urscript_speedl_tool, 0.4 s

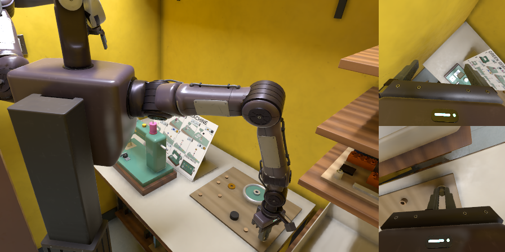R 315 777 606, 1 100 0, -86 1 -50, 13. L -454 269 1257, 5 92 38, 99 0 -11, 110. Base. Camera 822, 3 48 88, 100 -6 0

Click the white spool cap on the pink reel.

speedl(in_tool([-0.153, 0.025, -0.115, -0.01, -0.02, -0.42]), a=5) # right
rq_move(254) # right
speedl(in_tool([0.000, -0.001, 0.000, 0.00, 0.00, 0.00]), a=5) # left
rq_move(0) # left
set_base([0.000, 0.000, 0.000])
